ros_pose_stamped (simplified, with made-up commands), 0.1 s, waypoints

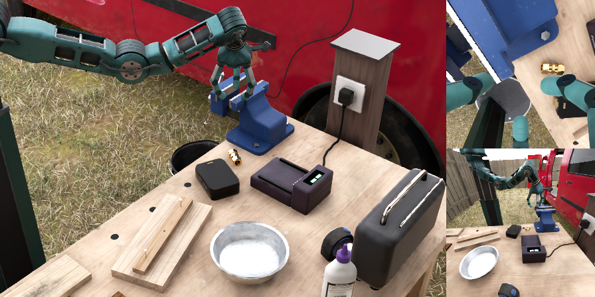R 492 429 1120, 1 -2 -100, 40 -92 2, 54, tips 0 -41 152, 28 16 152, -28 16 152. Camera 1209 -797 1980, -42 68 -60, 85 53 0
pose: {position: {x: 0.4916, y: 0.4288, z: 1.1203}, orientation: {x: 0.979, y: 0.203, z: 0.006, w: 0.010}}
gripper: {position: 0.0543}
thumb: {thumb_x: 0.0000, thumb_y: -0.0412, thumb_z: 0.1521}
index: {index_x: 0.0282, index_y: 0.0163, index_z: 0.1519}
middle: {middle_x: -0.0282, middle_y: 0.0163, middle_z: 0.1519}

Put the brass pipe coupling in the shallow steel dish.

pose: {position: {x: 0.5005, y: 0.4192, z: 1.1191}, orientation: {x: 0.988, y: 0.155, z: 0.004, w: 0.012}}
gripper: {position: 0.0477}
thumb: {thumb_x: 0.0000, thumb_y: -0.0373, thumb_z: 0.1528}
index: {index_x: 0.0308, index_y: 0.0178, index_z: 0.1518}
middle: {middle_x: -0.0308, middle_y: 0.0178, middle_z: 0.1518}
